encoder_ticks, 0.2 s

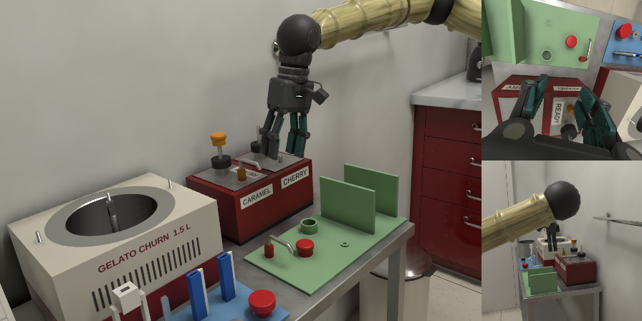R joints 114 19 82 104 107 73 -83, 654 155 205, 11 19 -98, 23 95 21, 58. Torso joints 475. Camera 117 805 496, 67 -65 -34, -72 -69 -10
3345,2267,2978,3235,3266,2880,1108,58,475

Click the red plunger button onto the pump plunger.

3320,2263,2991,3276,3219,2859,909,58,475
